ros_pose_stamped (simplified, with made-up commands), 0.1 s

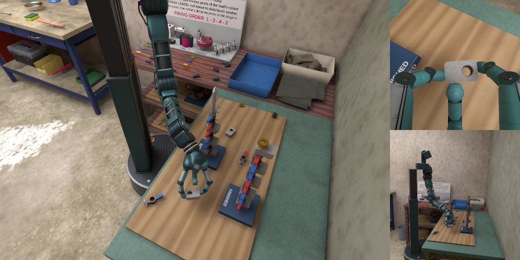R 204 -618 74, -5 -62 -78, -86 42 -28, 46, tips 0 -25 145, 41 24 155, 19 -11 99. Base. Camera 159 -1014 842, 7 68 -73, 100 -9 2
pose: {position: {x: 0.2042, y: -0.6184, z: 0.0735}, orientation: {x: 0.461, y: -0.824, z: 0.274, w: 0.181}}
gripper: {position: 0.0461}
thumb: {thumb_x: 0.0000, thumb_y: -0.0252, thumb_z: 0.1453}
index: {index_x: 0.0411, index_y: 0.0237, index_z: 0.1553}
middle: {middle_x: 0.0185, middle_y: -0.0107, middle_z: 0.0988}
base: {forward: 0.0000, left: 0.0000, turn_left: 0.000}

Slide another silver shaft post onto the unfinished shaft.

pose: {position: {x: 0.2070, y: -0.6137, z: 0.1275}, orientation: {x: 0.460, y: -0.826, z: 0.272, w: 0.183}}
gripper: {position: 0.0312}
thumb: {thumb_x: 0.0000, thumb_y: -0.0213, thumb_z: 0.1424}
index: {index_x: 0.0317, index_y: 0.0186, index_z: 0.1543}
middle: {middle_x: 0.0186, middle_y: -0.0103, middle_z: 0.0988}
